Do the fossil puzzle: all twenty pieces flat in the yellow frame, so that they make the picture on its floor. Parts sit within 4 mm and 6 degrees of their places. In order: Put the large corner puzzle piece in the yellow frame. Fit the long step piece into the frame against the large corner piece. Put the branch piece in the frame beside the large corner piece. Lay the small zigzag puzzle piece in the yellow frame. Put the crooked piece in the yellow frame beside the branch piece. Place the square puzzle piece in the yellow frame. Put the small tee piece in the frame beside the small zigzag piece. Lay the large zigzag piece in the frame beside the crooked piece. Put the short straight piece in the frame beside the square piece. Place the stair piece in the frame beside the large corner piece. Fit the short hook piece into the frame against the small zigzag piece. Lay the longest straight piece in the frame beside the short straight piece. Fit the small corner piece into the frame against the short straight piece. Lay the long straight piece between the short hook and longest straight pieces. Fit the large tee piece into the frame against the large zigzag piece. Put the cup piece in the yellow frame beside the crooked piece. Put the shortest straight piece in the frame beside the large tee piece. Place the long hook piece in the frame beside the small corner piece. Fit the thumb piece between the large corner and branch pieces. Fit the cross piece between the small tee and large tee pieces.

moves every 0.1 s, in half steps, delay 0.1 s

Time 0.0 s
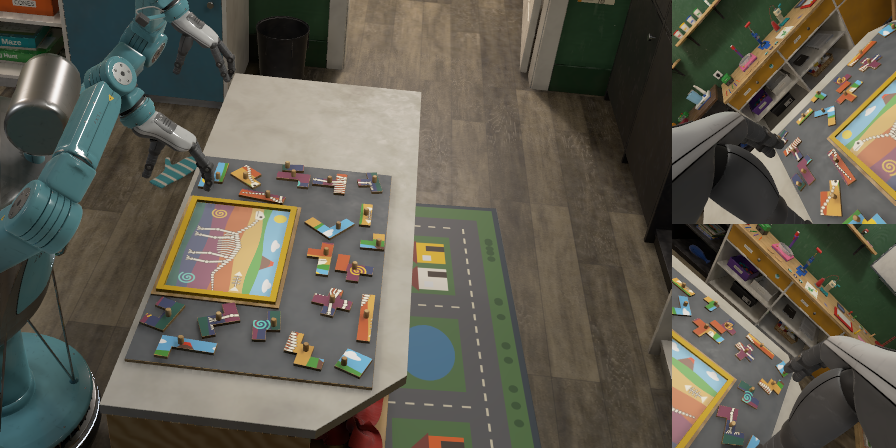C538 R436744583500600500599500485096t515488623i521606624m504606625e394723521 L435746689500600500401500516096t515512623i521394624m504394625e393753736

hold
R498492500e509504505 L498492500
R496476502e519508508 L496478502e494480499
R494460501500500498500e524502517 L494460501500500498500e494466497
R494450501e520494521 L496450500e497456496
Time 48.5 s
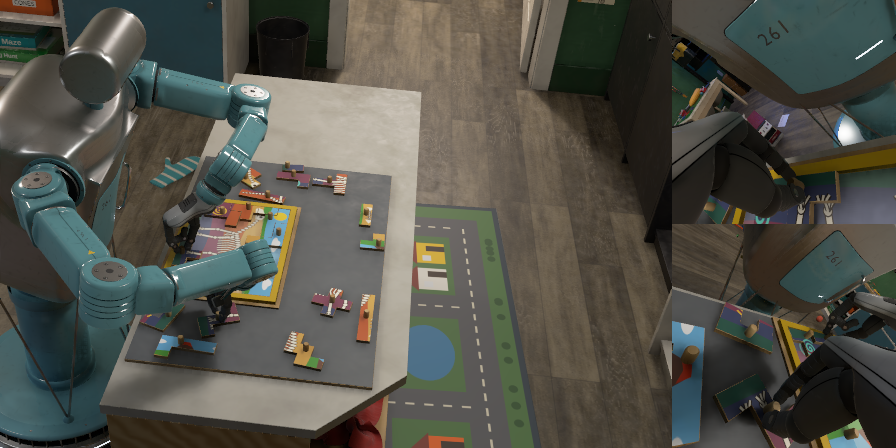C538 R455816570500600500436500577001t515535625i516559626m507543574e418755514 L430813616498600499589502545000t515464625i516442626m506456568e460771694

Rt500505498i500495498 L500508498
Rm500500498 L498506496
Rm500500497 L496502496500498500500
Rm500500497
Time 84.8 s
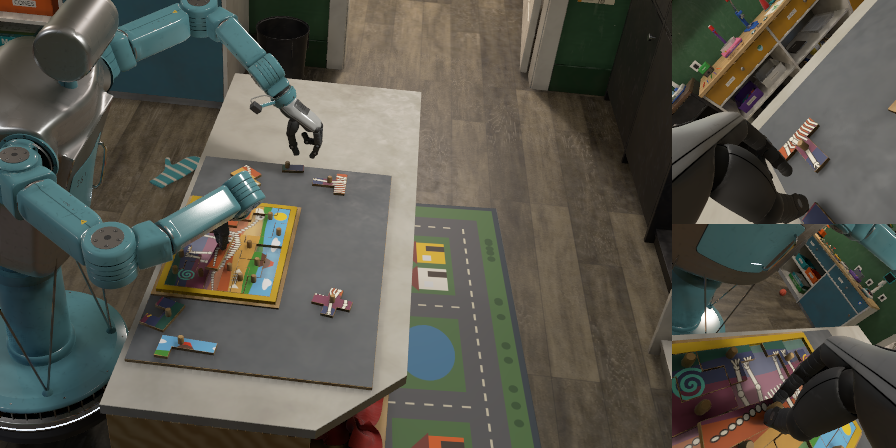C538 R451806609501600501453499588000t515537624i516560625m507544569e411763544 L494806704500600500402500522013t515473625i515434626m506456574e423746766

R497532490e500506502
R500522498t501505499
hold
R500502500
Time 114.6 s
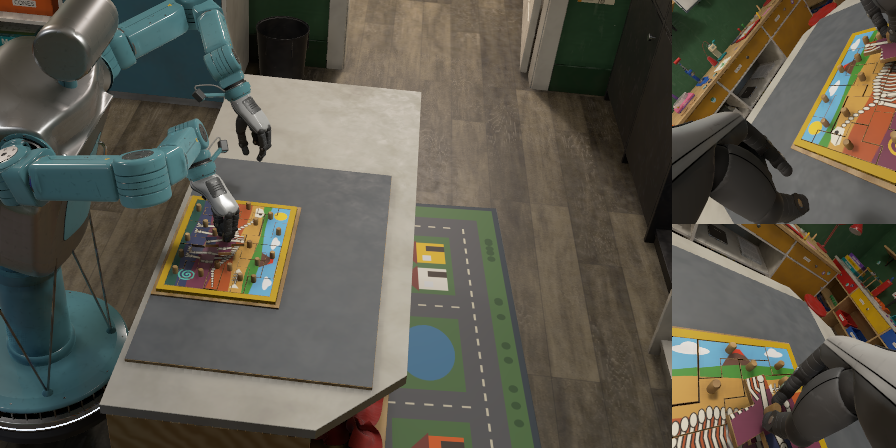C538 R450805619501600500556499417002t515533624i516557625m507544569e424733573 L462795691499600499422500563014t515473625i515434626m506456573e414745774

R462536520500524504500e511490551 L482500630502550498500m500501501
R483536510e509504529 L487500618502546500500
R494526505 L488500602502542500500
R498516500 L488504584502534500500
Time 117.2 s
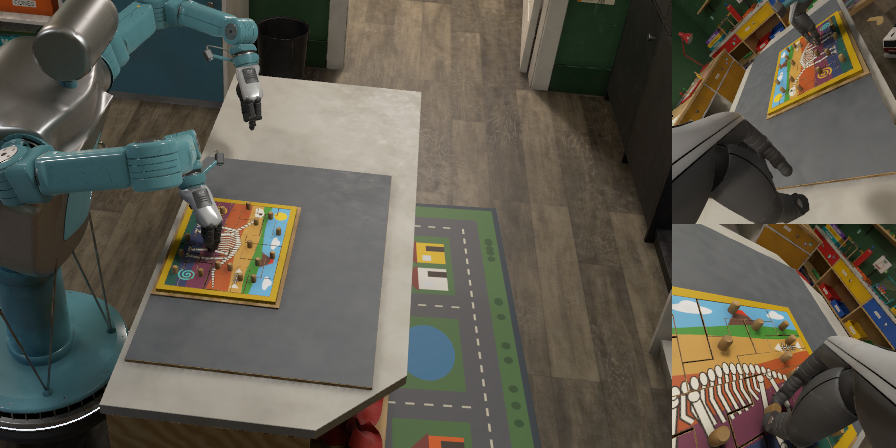C538 R445815621500600500548500412002t515533624i516557625m507544569e427736579 L458798725500600500458500591013t515473625i515434626m506457574e391754788

R500494500t500498500i500501500
R500478500t500498500i500502500
R500456500t500497500i500503500
R504432496500496500500t500494500i499507500m500500501
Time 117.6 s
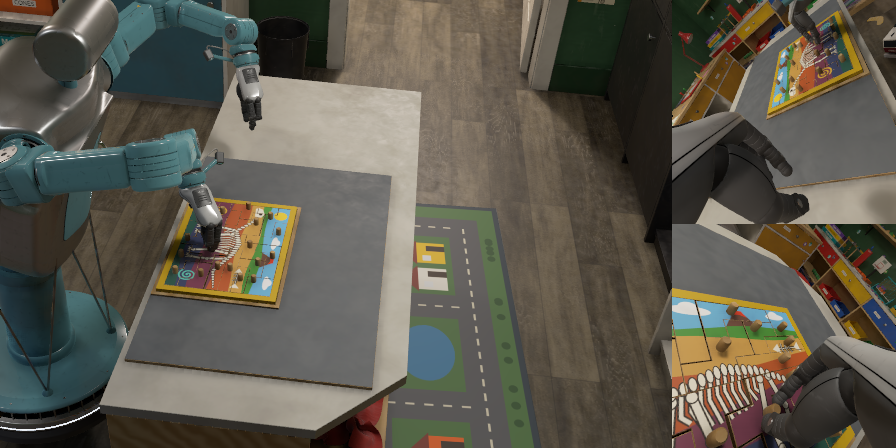C538 R445812621500600500548500412005t515531624i516558625m507544569e426733578 L458798725500600500458500591013t515473625i515434626m506457574e391754788

R509418487500486502500t500496500i499508500m500500502
R521428464500462502500t500498500
R532450441502436500500m500500502e442476397
R535476426502420498500m500500502e427500372
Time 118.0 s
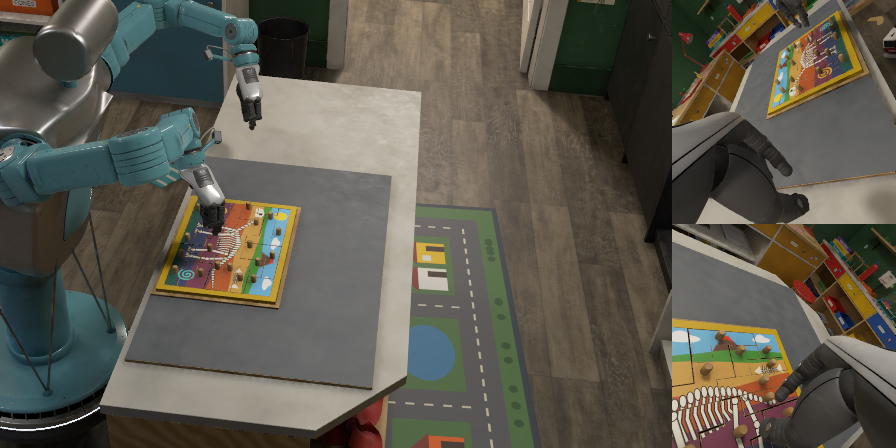C538 R448797616499600501564501423013t515527624i515566625m507544570e417725564 L458798725500600500458500591013t515473625i515434626m506457574e391754788

R529492423500414498500m500500502e415522366
R519500424498412500500m499500502e403544369
R511498425500412500500m499500502e388552380
R501500426500416500500e384558399
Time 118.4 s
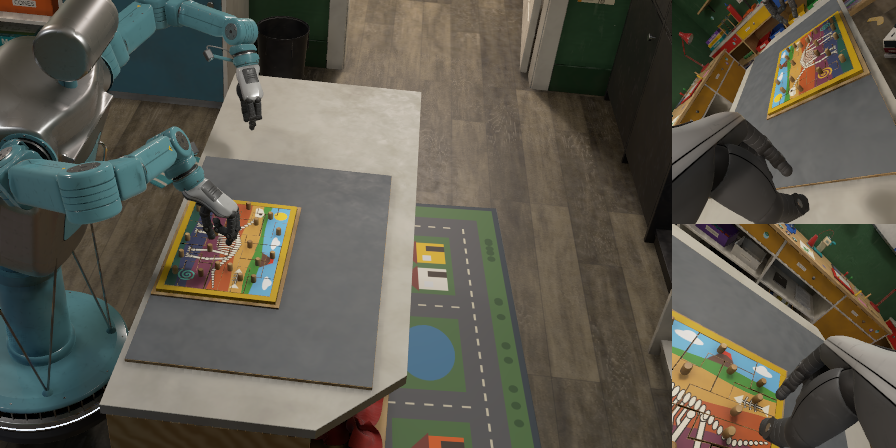C538 R453795600499600500597501475013t515527624i515567626m506544573e397733537 L458798725500600500458500591013t515473625i515434626m506457574e391754788

R493500430500418498500e390558424
R486502435500422498500m500500501e402556445
R482500437500426500500e418546464
R476498440500428500500
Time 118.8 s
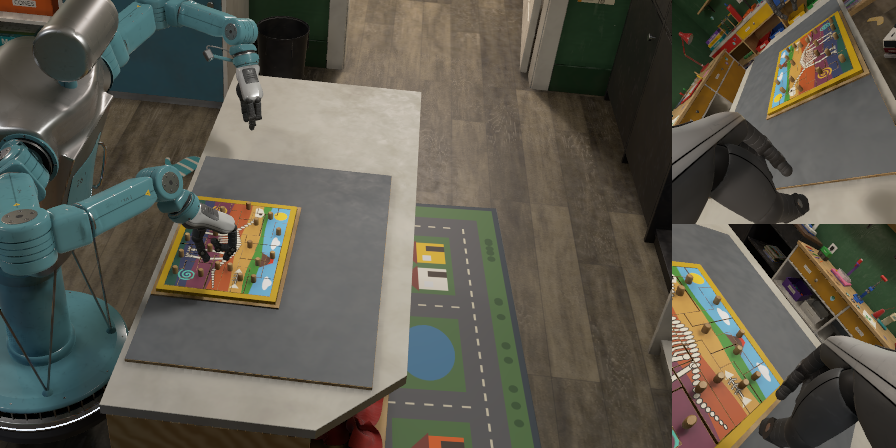C538 R451795585499600500595501532013t515527624i515567626m506543574e376744524 L458798725500600500458500591013t515473625i515434626m506457574e391754788

R471498445500430498500
R469502451500436498500
R470504459498446500500
R477508470498460500500
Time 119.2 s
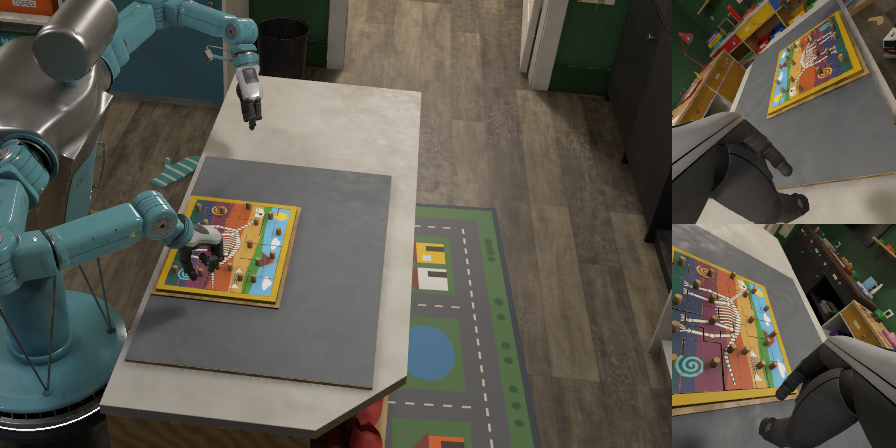C538 R446795574500600501569499572013t515527624i515567626m506543574e367751521 L458798725500600500458500591013t515473625i515434626m506457574e391754788

R486516483498478500500
R493518495
R498510500500498500500
hold
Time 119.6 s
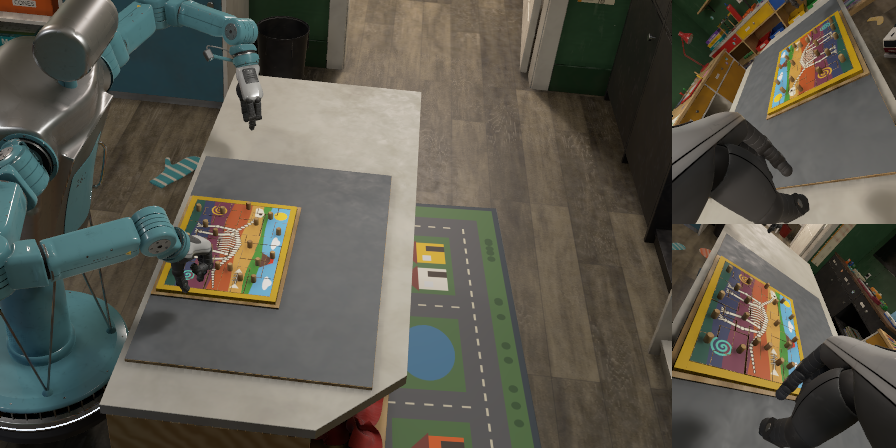C538 R443798571500600500558500581013t515527624i515567626m506543574e366752521 L458798725500600500458500591013t515473625i515434626m506457574e391754788

hold
hold
hold
hold
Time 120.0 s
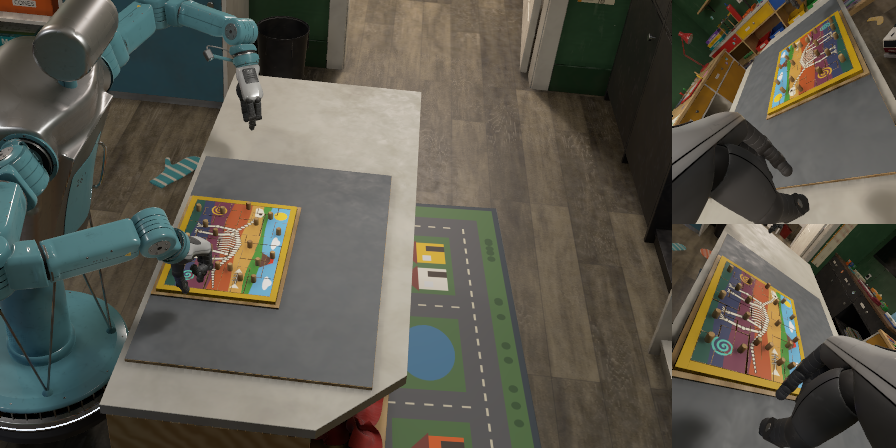C538 R443798571500600500558500581013t515527624i515567626m506543574e366752521 L458798725500600500458500591013t515473625i515434626m506457574e391754788

hold
hold
hold
hold
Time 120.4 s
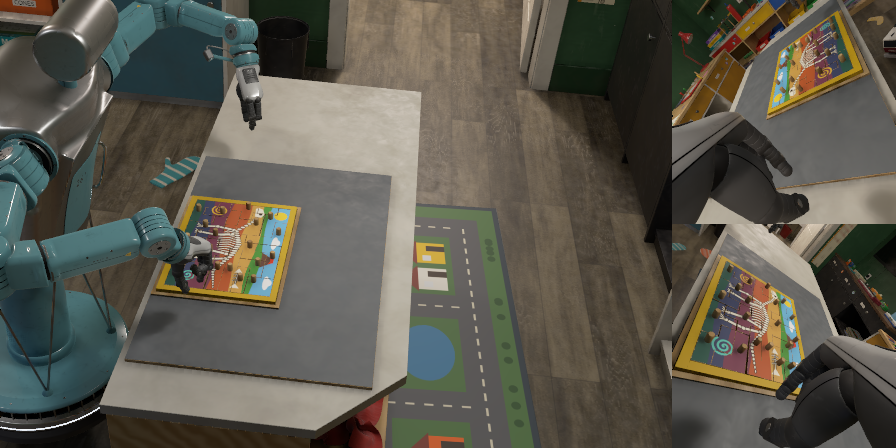C538 R443798571500600500558500581013t515527624i515567626m506543574e366752521 L458798725500600500458500591013t515473625i515434626m506457574e391754788

done
